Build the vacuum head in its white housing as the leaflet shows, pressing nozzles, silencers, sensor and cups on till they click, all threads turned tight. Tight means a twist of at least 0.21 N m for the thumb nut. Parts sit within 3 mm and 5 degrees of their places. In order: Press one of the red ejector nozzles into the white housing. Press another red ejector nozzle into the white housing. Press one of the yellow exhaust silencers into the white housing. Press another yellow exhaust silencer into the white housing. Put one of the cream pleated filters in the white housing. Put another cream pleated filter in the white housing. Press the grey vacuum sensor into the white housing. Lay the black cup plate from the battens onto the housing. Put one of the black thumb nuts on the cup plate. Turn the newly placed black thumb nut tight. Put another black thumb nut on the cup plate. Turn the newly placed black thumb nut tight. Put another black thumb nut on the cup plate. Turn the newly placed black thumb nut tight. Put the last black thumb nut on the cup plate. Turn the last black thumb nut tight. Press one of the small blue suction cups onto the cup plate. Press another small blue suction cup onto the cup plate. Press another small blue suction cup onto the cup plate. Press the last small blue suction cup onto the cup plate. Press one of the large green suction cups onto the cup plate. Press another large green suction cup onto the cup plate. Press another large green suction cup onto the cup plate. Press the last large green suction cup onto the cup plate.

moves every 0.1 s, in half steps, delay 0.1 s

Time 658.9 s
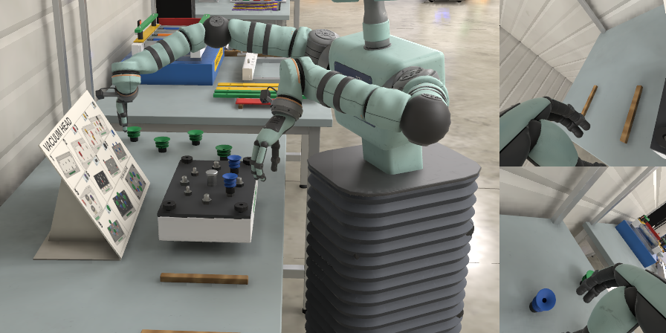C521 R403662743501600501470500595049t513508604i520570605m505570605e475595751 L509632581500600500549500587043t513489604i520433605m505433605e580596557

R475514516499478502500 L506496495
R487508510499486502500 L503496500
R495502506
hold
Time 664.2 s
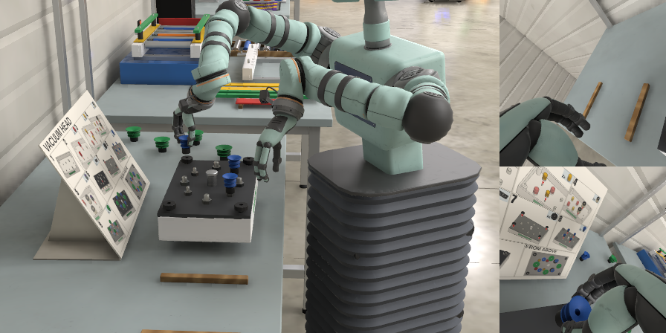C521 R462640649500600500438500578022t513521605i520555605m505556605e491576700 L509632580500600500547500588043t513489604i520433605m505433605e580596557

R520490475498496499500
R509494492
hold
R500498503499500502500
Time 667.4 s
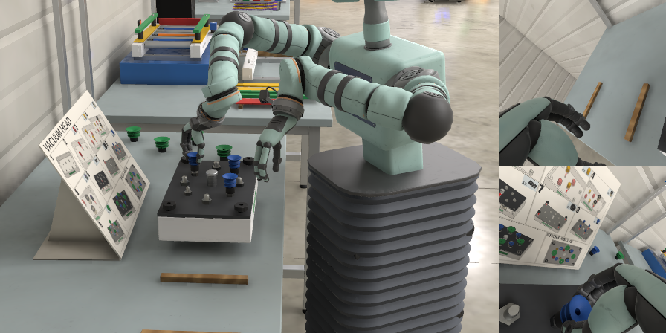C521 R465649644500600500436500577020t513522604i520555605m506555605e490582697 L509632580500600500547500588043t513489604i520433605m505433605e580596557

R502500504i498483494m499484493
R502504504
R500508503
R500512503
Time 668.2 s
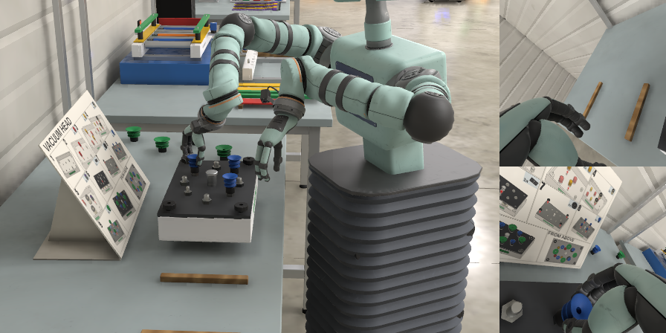C521 R466651644499600499436500577018t513523604i521555605m505555604e490583696 L510632580500600500547500588043t513488604i520433605m505433605e580596557

hold
R501512506
R501506506
R501498506
R501492506
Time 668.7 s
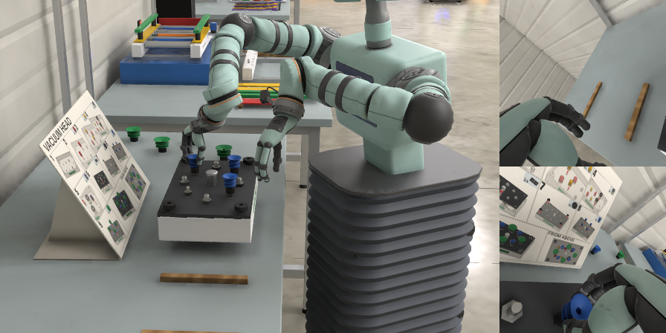C521 R466651644500600500436500577019t513523604i521554605m505554604e490583696 L509632580500600500547500588043t513489604i520433605m505433605e580596557

R501492506
hold
hold
hold
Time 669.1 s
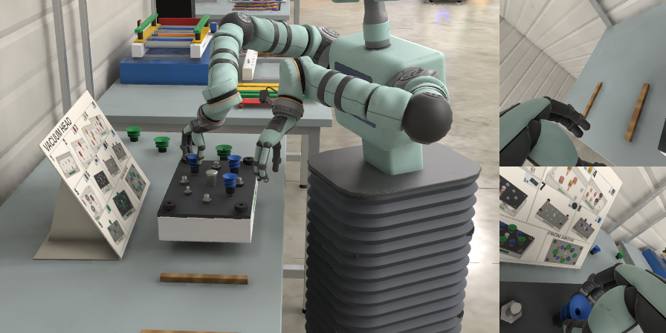C521 R465651644500600500436500577019t513522604i521554605m505554605e490582696 L509632580500600500547500588043t513489604i520433605m505433605e580595557

Rt502525491i497488496m500489495
Rt501509498i499496499m500496499
Rt500499500i500501500m500501500
Rt500499500
Rt500499500i500502500m500502500
Rt500500499i500503500m500503500
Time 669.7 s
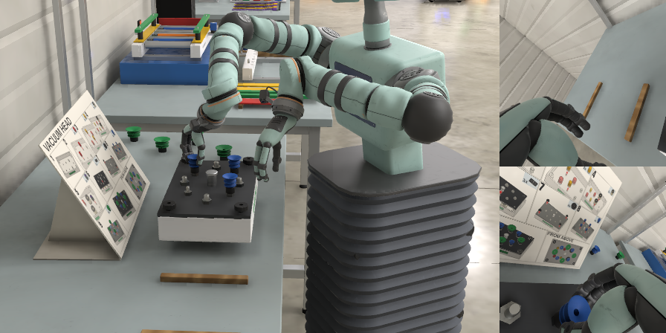C521 R465650645500600500436500577024t514519605i521556605m505556605e490582697 L509632580500600500547500588043t513489604i520433605m505433605e580595557

Rt500496499i500506500m500506500
Rt499491499i500510500m500511500
Rt499491500m500509500
Rt499495500i499505500
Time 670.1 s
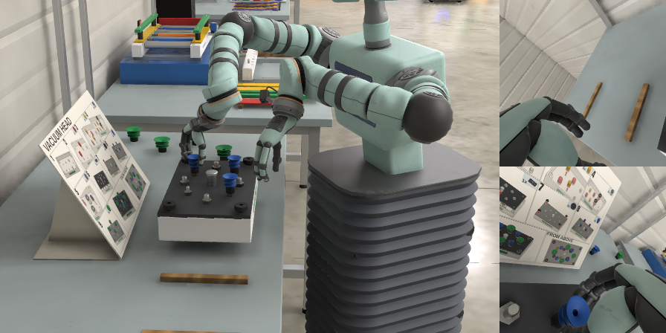C521 R465650645500600500436500577041t513512604i521565605m505565605e490582697 L509632580500600500547500588043t513489604i520433605m505433605e580595557

Rt500499501
hold
Rt500501500
Rt500501500
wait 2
R502484504
R502470504
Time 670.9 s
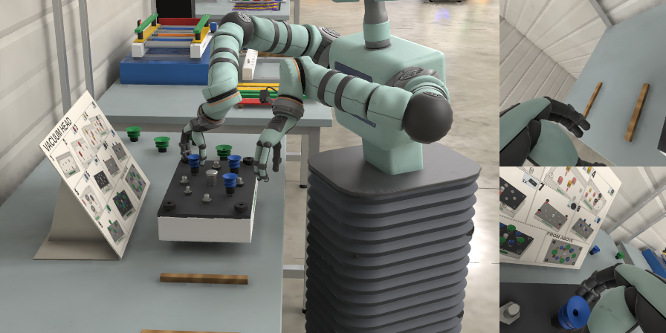C521 R465650645500600500436500577043t513511604i520567605m505567605e490581697 L509632580500600500547500588043t513489604i520433605m505433605e580596557

R498460506
R495458509
R491464518500498500500
R484476528500496500500t500497500i500503500m500503500
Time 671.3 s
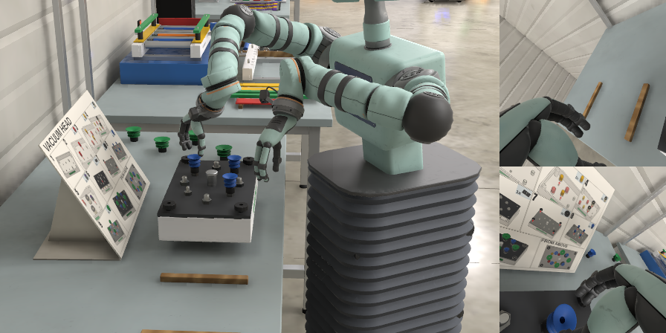C521 R465642646500600500436500577043t513511604i520567605m505567605e491576699 L509632580500600500547500588043t513489604i520433605m505433605e580595557

R469490547500494500500i500504500e476496544
R453500567500490500500i500503500e465502562
R443514580500488500500
R441524583500488500500
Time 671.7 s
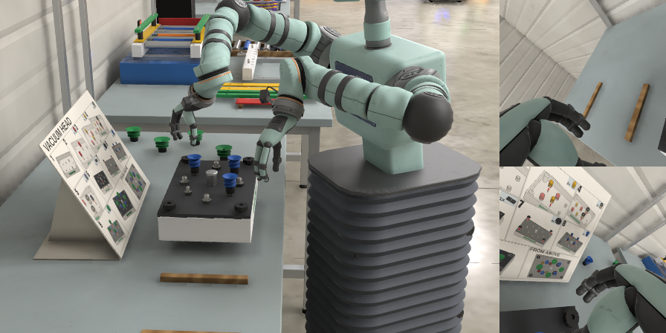C521 R456641657500600500431500573048t513509604i520570605m505570605e484575713 L509632580500600500547500588043t513489604i520433605m505433605e580596557

R441526583501488498500
R441526583500488500500
R443528584500488500500
R441530586500488500500
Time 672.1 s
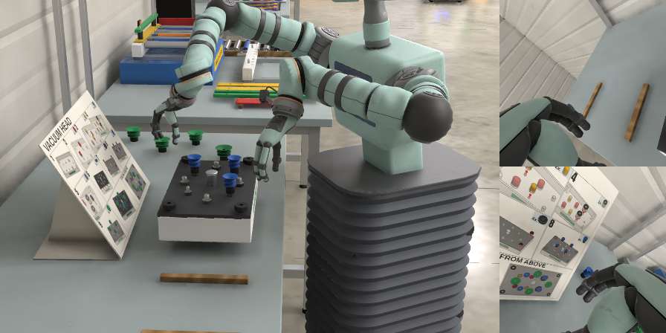C521 R443648675500600500425500566048t513509604i520570605m505570605e479578729 L509632580500600500547500588043t513489604i520433605m505433605e581595557

R440528585500490500500
R440528585500490500500
R441528583499488502500e492532562
R441528583500488503500e496532560
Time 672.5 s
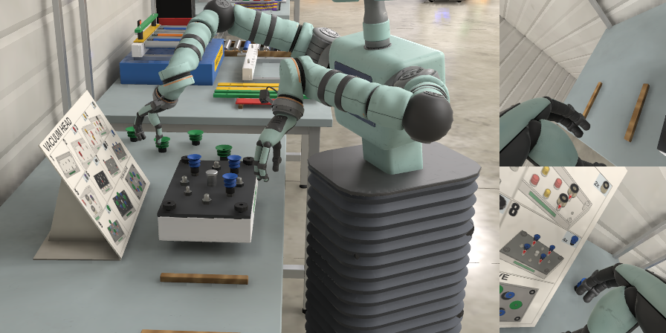C521 R429655693501600500419501559049t513509604i520570605m505570605e477583745 L509632580500600500547500588043t513488604i520433605m505433605e581595557

R441528583502488501500e499534554
R442528582500488500500e501532548
R447526575499490502500
R453522567499490502500
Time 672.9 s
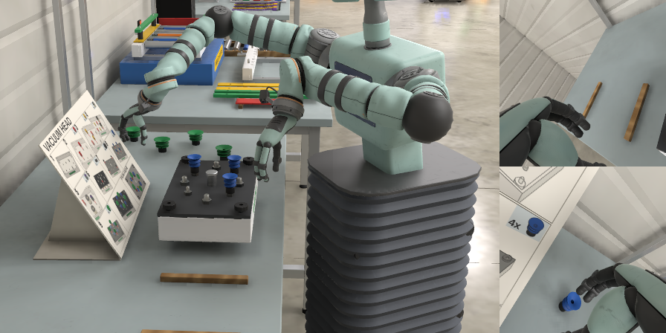C521 R416661711501600500414501551049t513509604i520570605m505570605e477589756 L509632580500600500547500588043t513489604i520433605m505433605e581596557

R468514548499492502500
R481506528
R492502514
L503498500
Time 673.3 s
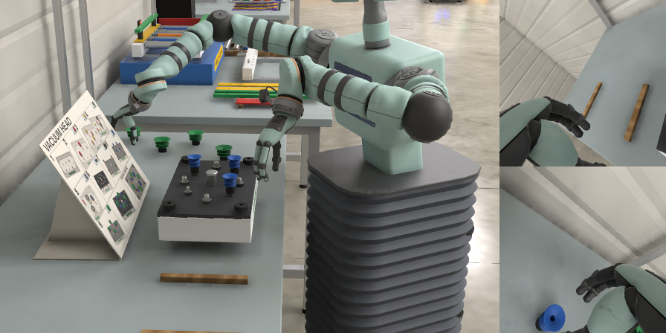C521 R409665720501600500412501548049t513509604i520570605m505570605e478592759 L509632580500600500547500588043t513489604i520433605m505433605e581596557

hold
hold
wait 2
R504496498
hold
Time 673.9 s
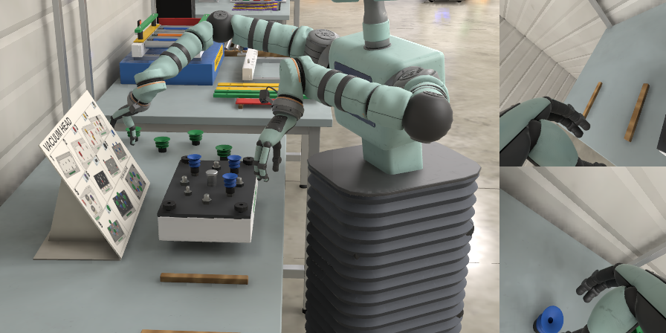C521 R409665720500600500412500548049t513509604i520570605m505570605e478592759 L509632580500600500547500588043t513489604i520433605m505433605e581596557

hold
hold
R501508498
R501524498t500503500i500497500m500497500
R500544497t500509500i500492500m500492500
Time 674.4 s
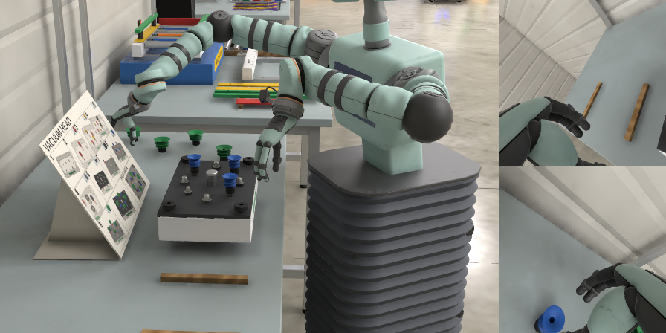C521 R409667719500600500412500548048t513509604i520570605m505570605e477593758 L509632580500600500547500588043t513489604i520433605m505433605e581596557

R498554496t500513500i500488500m500488500
R500548497502498501500t500502500i500497500m500497500
R503530500t501511498i499495499m500495499
R503512500t502525492i499488497m500489496
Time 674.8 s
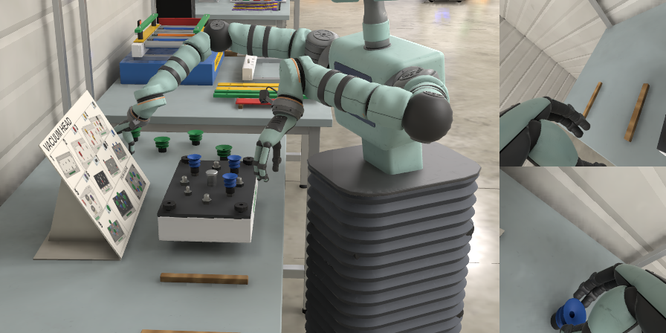C521 R408678719500600501412500547032t513517605i520561605m505562605e476599756 L509632580500600500547500588043t513489604i520433605m505433605e581596557

Rt504538483i498480494m499481493
Rt504533483i498481494m499482493
Rt504533483i498480493m499481492
R502498501t504530485
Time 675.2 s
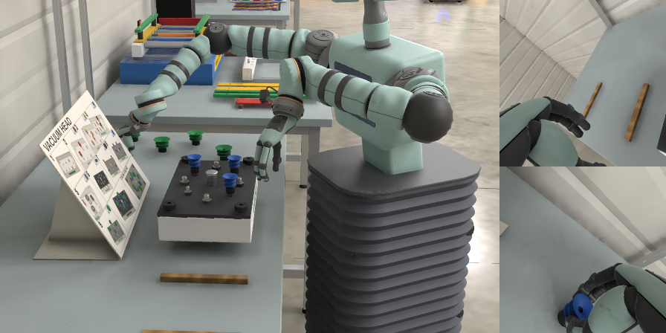C521 R408679719500600500412500547015t513528602i520556604m504556604e476600756 L509632580500600500547500588043t513489604i520433605m505433605e581596557

Rt503525489i498485495m500486495
R503494502t502518493i498490497m501491497
R503484502t501511497i498495499m501495499 L502496501500502500500
R503470500t500504499i499498499m501499499 L502496501500508500500
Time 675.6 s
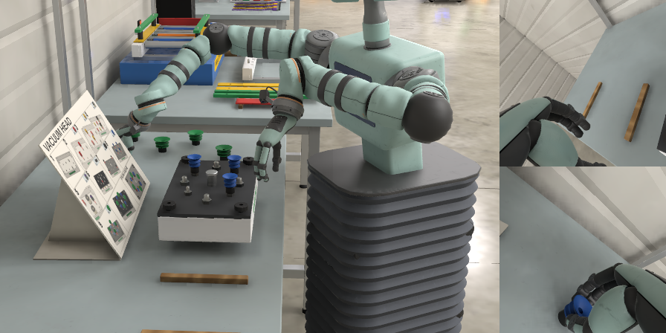C521 R408678719500600500412500547013t514528603i520554604m505554604e476599756 L509632580500600500548500588043t513489604i520433605m505433605e581596557

R504448495t499501500i500499500m501500500 L502498501500516500500
R507426490500498500500t499500500i500499500 L504498501500522500500
R514414478500496500500t499499500i500501500m500501500 L503496500500526500500
R525410461500494500500t500499500 L503496500500524500500
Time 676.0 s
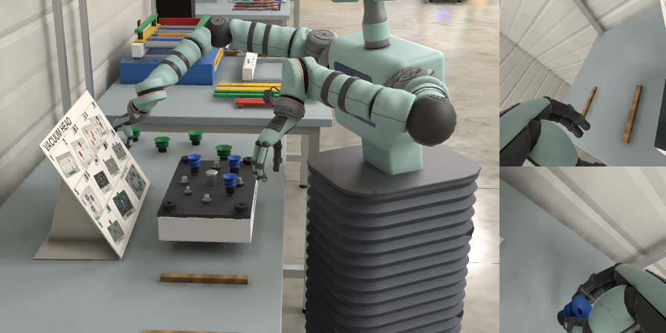C521 R409666717500600500411500546018t513525604i520555605m506556605e477591758 L509632580500600500559500581043t513488604i520433605m505433605e584598556

R531418446500494500500t500499500i500501500 L503498500500518500500
R537432432500494497500t500501500 L502498501500512500500
R541446423500494497500t501505499i500498500m500497500
R546456417500494500500t501511497i499495499m500495499
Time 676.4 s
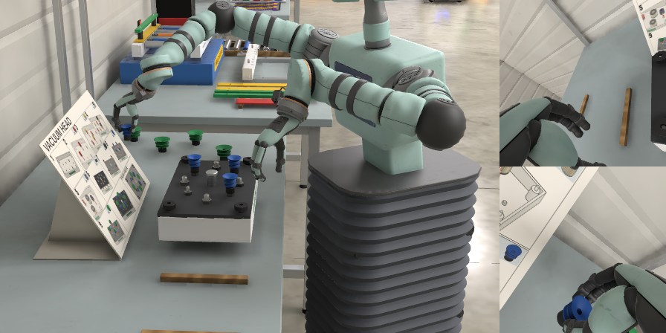C521 R416650704500600500409500542021t513523604i520557605m505557605e479582752 L509632580501600500568500573043t513489604i520433605m505433605e586599556

R549464414500494500500t502513496i499493498m500494498
R549470414500494500500t501511497i499493499m500493498
R549476414500494500500t501508498i500495499m500495498
R550482412500494500500t501507498m500496499
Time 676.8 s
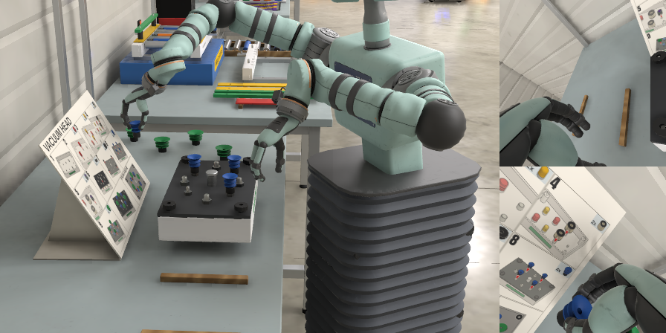C521 R426643685500600500407500538018t513525604i520555605m505556605e479577740 L509632580501600500568500573043t513489604i520433605m505433605e586599556

R548486411498494499500t500505499i500497499m500497499
R548490411498494499500t500503500i499499500m500498500
R551492411500494500500t500501500m500499500
R551494411500494500500t500501500i499500500
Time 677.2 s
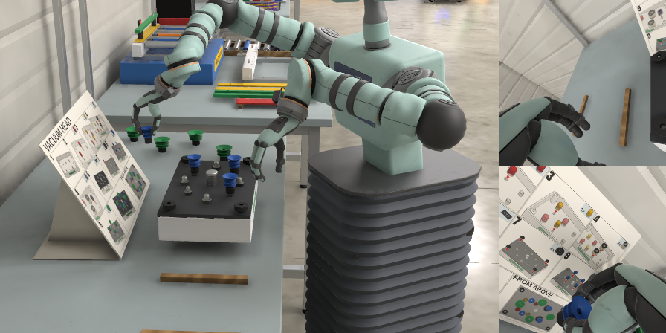C521 R437641665500600500406500534019t513524604i520555605m505556605e481576724 L509632580501600500568500573043t513489604i520433605m505433605e586599556

R550494412500494500500t500501500m500499500
R550494412500494500500t500501500m500500499
R550494412497494500500t501500500i501500500
R550494412497492500500m499500500
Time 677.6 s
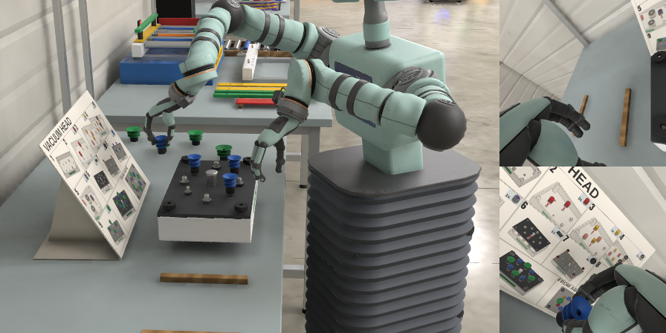C521 R448640645500600501404500530021t513523604i519556605m505557605e486577707 L509632580501600500568500573043t513489604i520433605m505433605e586599556

R549494414499492502500m500500501
R550494415499494502500t500501500
R545494421500494500500
R540496432
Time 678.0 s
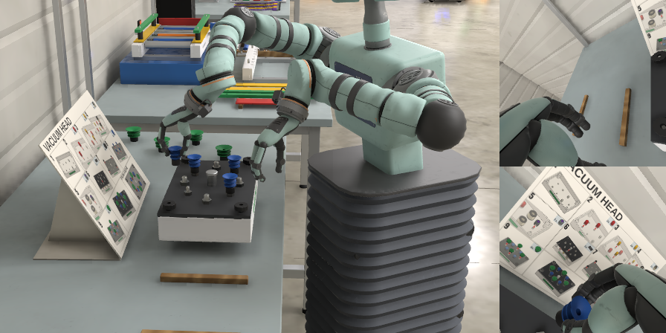C521 R459640625500600501403500525022t513522605i520556605m505557606e496581690 L509632580501600500568500573043t513488604i520433605m505433605e586599556

R528496454497496500500t500501500
R518496473
R510496490
hold
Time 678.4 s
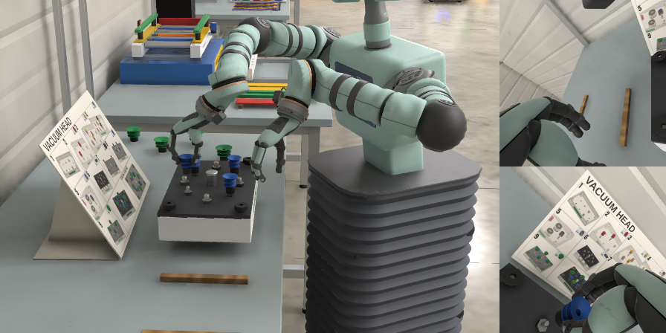C521 R464639615501600501403500523022t513522605i520556605m505557606e502584683 L509632580500600500568500573043t513489604i520433605m505433605e586599556

hold
hold
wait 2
R499498504
R498498506
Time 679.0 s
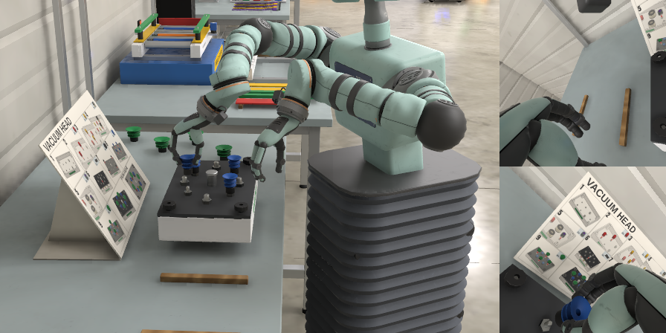C521 R464639615500600500403500523022t513522605i520556605m505557606e502584683 L509632580500600500568500573043t513489604i520433605m505433605e586599556

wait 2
R502496504
hold
R502500504
R502506504
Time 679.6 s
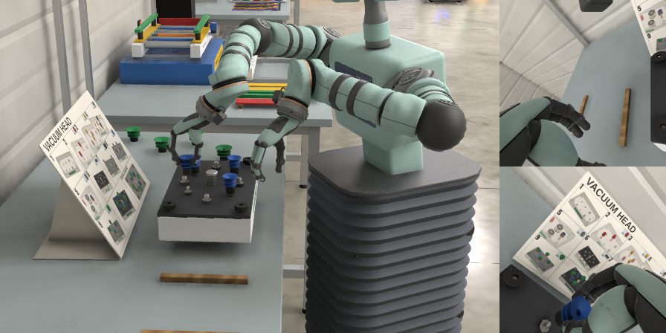C521 R464640615500600500403500523022t513522605i520556605m505557606e501584683 L509632580500600500568500573043t513489604i520433605m505433605e586599556

R502514504
R504524505
R504524505
R502518504e495524496
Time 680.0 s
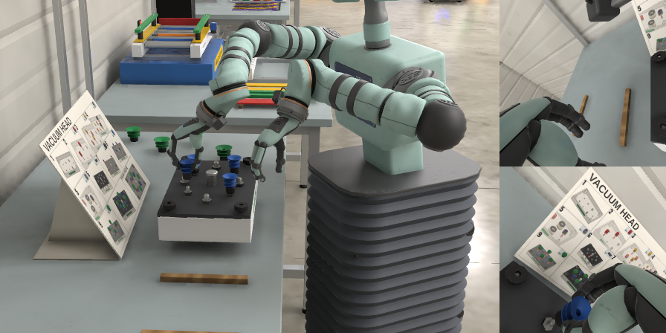C521 R464644615500600500403500523023t513522605i520556605m505557606e501586683 L509632580501600500568500573043t513489604i520433605m505433605e586599556

R502512504 Le498508499
R502510504
R502508504
R500506503
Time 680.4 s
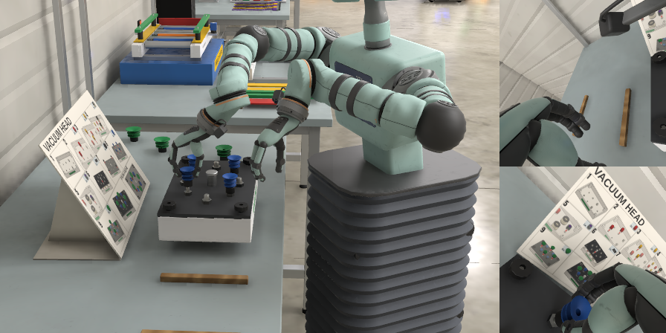C521 R464648615500600500403500523023t513521605i521557605m505558606e500589683 L509632580500600500568500573043t513489604i520433605m505433605e586599555

R500504503
hold
R502498504
hold
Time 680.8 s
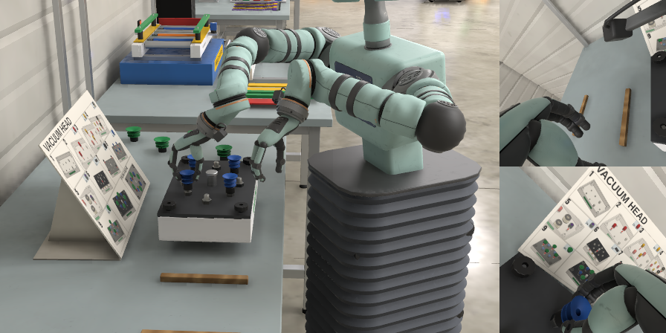C521 R464649615500600500403500523023t513521605i521557605m505558606e500590683 L509632580500600500568500573043t513489604i520433605m505433605e586599556

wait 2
Rt500505499i499498500m500498499
Rt501516495i499494498m500493497
Rt503527489i498488496m499487494
Rt504532485i498484495m499484493
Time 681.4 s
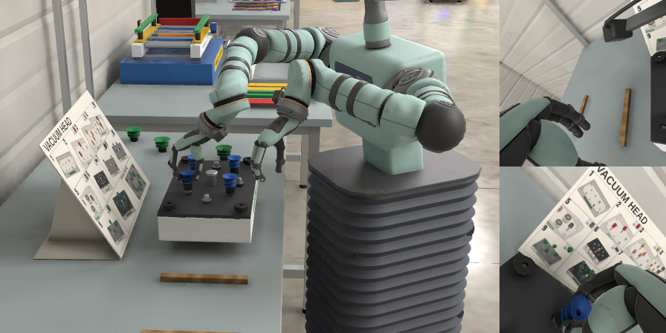C521 R464649615500600500403500523021t513523604i520556605m505557605e500590683 L509632580500600500568500573043t513489604i520433605m505433605e586599555

R502498504
R502502504t503530486i497483494m500483493
R502508504
R502512504
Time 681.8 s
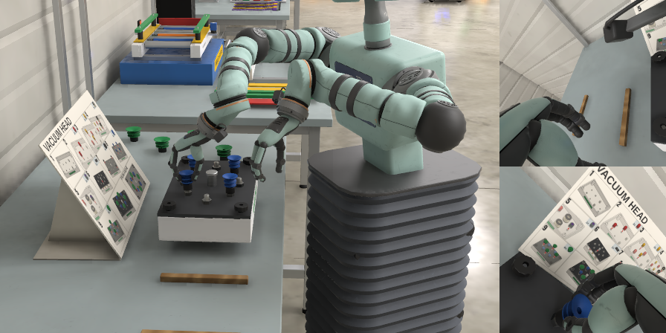C521 R464650615500600500403500523019t514525604i521556605m505557605e500590683 L509632580500600500568500573043t513489604i520433605m505433605e586599555

R502512504
R501516506
R499520504
hold
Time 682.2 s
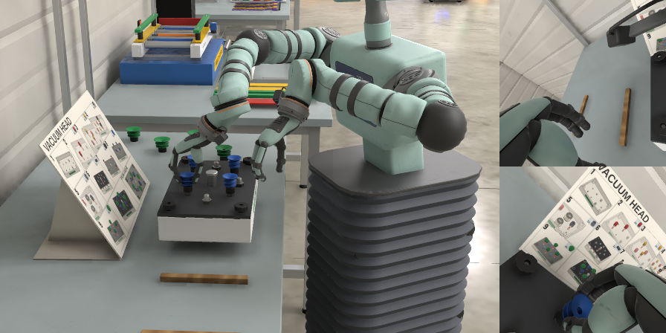C521 R464651615500600500403500523019t514525604i520556605m505556605e500591683 L509632580500600500568500573043t513489604i520433605m505433605e586599556

R502518504
hold
hold
R502512504
R502506504
